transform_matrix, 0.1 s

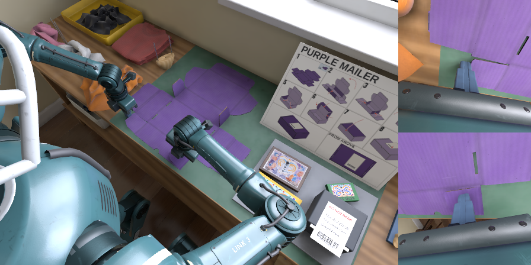R 377 17 744, 1 23 -97, 2 -97 -23, 0. L 378 292 737, 0 3 -100, -1 -100 -3, 0. Base. Camera 147 -279 1480, 38 35 -85, 63 -78 -4
right matrix: 1.000 0.017 0.009 0.377 0.014 -0.972 0.233 0.017 0.013 -0.233 -0.972 0.744; gripper: 0.000
left matrix: 1.000 -0.012 0.005 0.378 -0.012 -0.999 0.031 0.292 0.004 -0.031 -1.000 0.737; gripper: 0.000
base: 0.000 0.000 0.000

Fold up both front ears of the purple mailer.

right matrix: 1.000 0.013 0.007 0.378 0.011 -0.972 0.235 0.018 0.010 -0.235 -0.972 0.736
left matrix: 1.000 -0.016 0.007 0.380 -0.016 -1.000 0.008 0.277 0.007 -0.008 -1.000 0.736
base: 0.000 0.000 0.001
